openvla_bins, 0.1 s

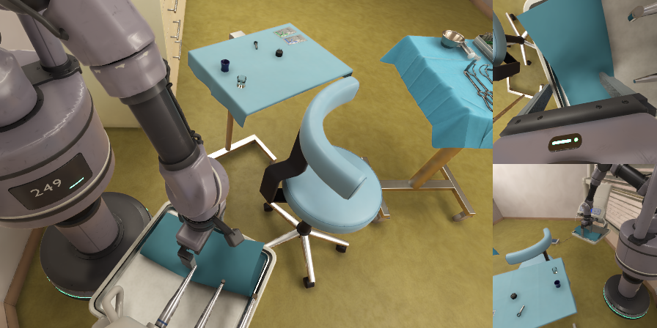R -94 175 660, -7 55 84, -44 74 -52, 110. Camera 665, 11 -59 -80

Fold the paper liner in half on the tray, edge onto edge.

128 128 128 130 129 128 255
